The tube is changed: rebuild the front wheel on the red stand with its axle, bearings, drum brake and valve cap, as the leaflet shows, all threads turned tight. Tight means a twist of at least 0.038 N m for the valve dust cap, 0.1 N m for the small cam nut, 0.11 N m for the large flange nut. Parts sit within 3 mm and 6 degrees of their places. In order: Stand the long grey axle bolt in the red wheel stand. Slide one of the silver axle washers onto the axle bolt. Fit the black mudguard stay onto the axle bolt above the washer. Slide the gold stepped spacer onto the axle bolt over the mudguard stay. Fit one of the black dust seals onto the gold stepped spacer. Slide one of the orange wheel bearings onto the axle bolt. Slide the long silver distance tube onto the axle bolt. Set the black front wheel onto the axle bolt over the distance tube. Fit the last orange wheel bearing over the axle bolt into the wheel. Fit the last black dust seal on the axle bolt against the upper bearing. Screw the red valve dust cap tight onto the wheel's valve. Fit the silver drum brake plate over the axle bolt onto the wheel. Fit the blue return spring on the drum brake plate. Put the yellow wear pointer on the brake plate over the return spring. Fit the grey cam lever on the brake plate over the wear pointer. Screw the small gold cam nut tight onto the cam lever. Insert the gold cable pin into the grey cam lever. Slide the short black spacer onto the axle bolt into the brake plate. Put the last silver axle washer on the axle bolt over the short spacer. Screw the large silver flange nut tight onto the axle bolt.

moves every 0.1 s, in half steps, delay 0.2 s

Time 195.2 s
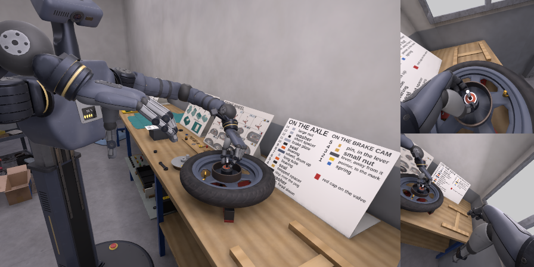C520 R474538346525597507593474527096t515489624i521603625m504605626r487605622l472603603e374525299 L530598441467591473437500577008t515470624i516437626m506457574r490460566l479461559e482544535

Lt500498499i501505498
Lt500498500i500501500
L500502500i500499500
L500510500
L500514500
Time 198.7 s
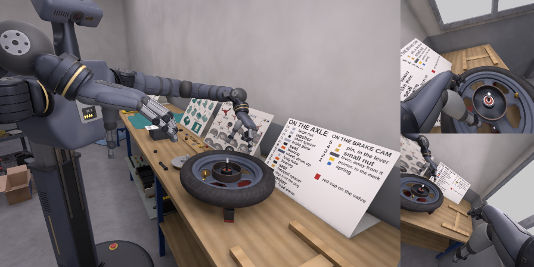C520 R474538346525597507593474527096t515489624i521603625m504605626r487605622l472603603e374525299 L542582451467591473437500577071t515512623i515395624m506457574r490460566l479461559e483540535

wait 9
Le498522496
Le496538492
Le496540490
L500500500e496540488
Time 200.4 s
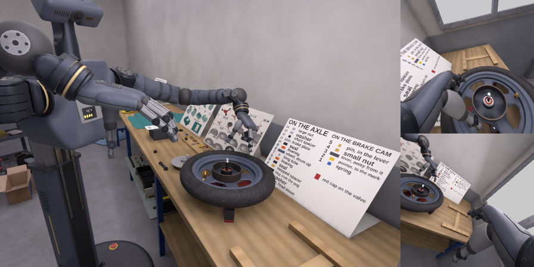C520 R474538346525597507593474527096t515489624i521603625m504605626r487605622l472603603e374525299 L542582451467591473437500577071t515512623i515395624m506457574r490460566l479461559e482553531

Le498530482
L500500500
hold
hold
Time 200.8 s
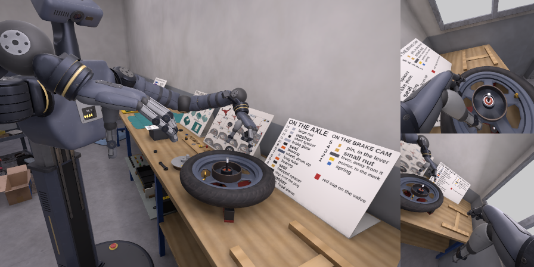C520 R474538346525597507593474527096t515489624i521603625m504605626r487605622l472603603e374526299 L542582451467591473437500577071t515512623i515395624m506457574r490460566l479461559e481559528

hold
L490504520500494500500t500499500i500504501
L480510546500488500500t500490501i500515501
L470516574500480498500t500485501i500516497
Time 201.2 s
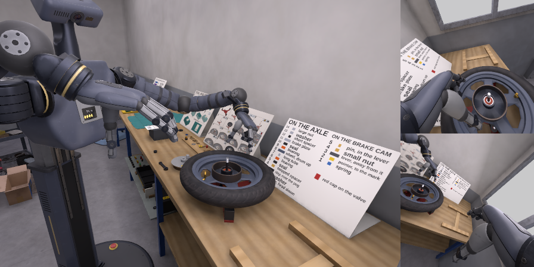C520 R474538346525597507593474527096t515489624i521603625m504605626r487605622l472603603e374526299 L541582452468591473435500576070t515512623i515396624m506457574r490460566l479461559e480559530

L460520594500472498500t500486498i500513493
L452524608502468498500t500488492i501513483
L450526612502468500500t501487483
L452526610500470500500i500503493
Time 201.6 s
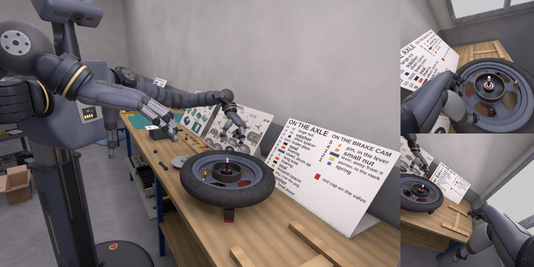C520 R474538346525597507593474528096t515489624i521603625m504605626r487605622l472603603e374526299 L533587471475591468422501562041t515494621i516418616m506457574r490460566l479461559e464555550

L452524606500470500500i500501498
L452524600502470500500t499500500e442310540
L454524600502470500500t499501501i500500499e462328508
L458524608502468498500t500498499i500501500e454380500
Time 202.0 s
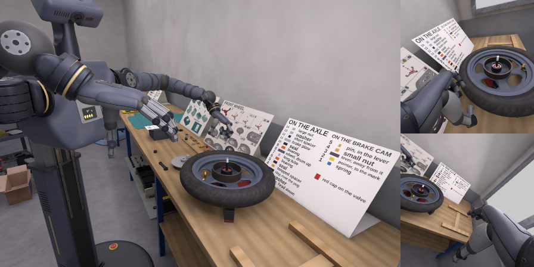C520 R474538346525597507593474528096t515489624i521603625m504605626r487605622l472603603e374526299 L522592494483592463410501543030t516485608i516423608m506457574r490460566l479461559e446524565

L456524614504466498500t500498498i499500500e440434506
L452526616504466500500i500501500e430470512
L450528616502468500500e426490514
L448530614502468500500e420504514
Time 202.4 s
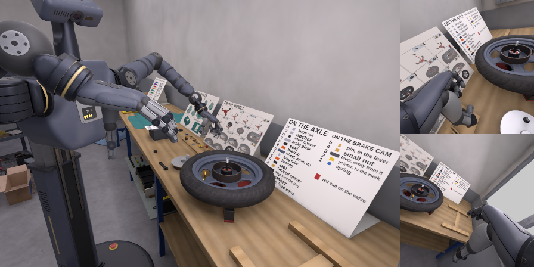C520 R474538346525597507593474527096t515489624i521603625m504605626r487605622l472603603e374525299 L513597518494593463402502519028t516483607i516423608m506457574r490460566l479461559e434506566

L448528612502466500500e416516512
L448528612502468502500e416522510
L448528612504468502500i500499500e424522504
L448528612504468502500e434522500
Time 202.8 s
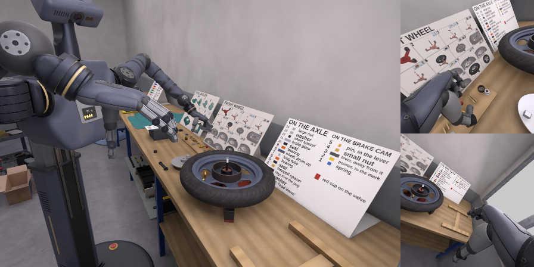C520 R474538346525597507593474527096t515489624i521603625m504605626r487605622l472603603e374525299 L502603543504593463400502493028t516483607i516424608m506457574r490460566l479461559e415509569

L450528612502466500500e438526498
L452526610502466500500e442528496
L452526610504468502500
L450526610504468502500
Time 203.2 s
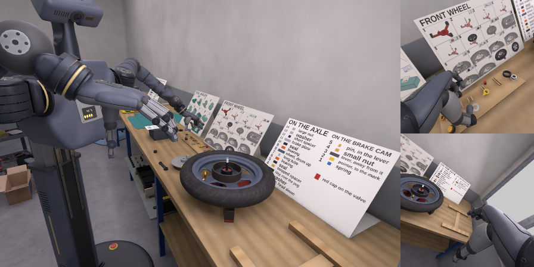C520 R474538346525597507593474528096t515489624i521603625m504605626r487605622l472603603e374525299 L492609568513593467405502469028t516483607i516423608m506457574r490460566l479461559e401516569

L452526610502466500500
L452526612502466500500
L452526612504466502500
L452526610504466502500
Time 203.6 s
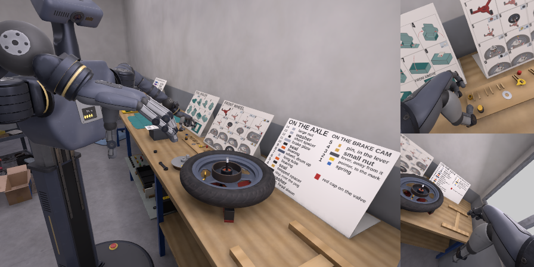C520 R474538346525597507593474527096t515489624i521603625m504605626r487605622l472603603e374526299 L480616596521594473418502443028t516483607i516423608m506457574r490460566l479461559e393523567

L452526610504468502500
L456524604502470502500e500542498
L460522592502472502500e504540498
L468516572504476502500e508528500
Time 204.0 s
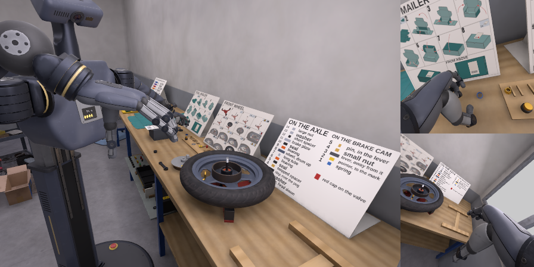C520 R474538346525597507593474527096t515489624i521603625m504605626r487605622l472603603e374525299 L471621617525595479431502427028t516483607i516423608m506457574r490460566l479461559e392531567

L478510550504484502500e508518500
L490506526502492500500e508512502
L498502510
hold
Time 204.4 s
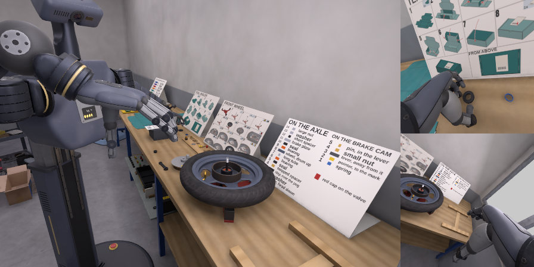C520 R474538346525597507593474527096t515489624i521603625m504605626r487605622l472603603e374525299 L466624629527595483441502419028t516483607i516423608m506457574r490460566l479461559e394537567

L500498500
hold
hold
L504512502
L508526506500498500500e510534498
